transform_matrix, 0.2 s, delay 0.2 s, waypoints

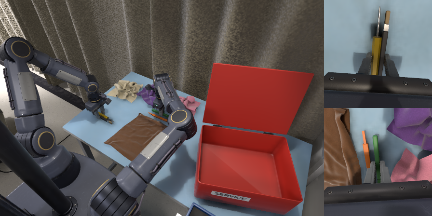R 600 -24 27, 0 0 -100, 100 7 0, 9. L 406 257 18, 0 1 -100, -100 -1 0, 28. Base. Camera -55 -451 868, 58 38 -72, 55 -84 0
right matrix: -0.073 0.997 0.002 0.600 0.997 0.073 0.001 -0.024 0.001 0.002 -1.000 0.027; gripper: 0.009
left matrix: 0.006 -1.000 0.003 0.406 -1.000 -0.006 0.008 0.257 -0.008 -0.003 -1.000 0.018; gripper: 0.028
base: 0.000 0.000 0.000

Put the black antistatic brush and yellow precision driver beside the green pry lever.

right matrix: -0.062 0.998 0.001 0.595 0.998 0.062 -0.003 -0.034 -0.003 0.001 -1.000 0.047; gripper: 0.007
left matrix: 0.006 -1.000 0.003 0.411 -1.000 -0.006 0.003 0.250 -0.003 -0.003 -1.000 0.028; gripper: 0.026
